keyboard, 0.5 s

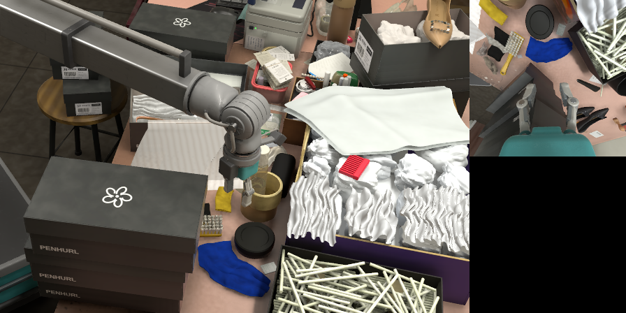R 71 925 928, 0 100 0, 68 0 -73, 38. Camera 1913, 5 67 74, 100 -7 0

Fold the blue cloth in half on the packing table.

> d1 f51
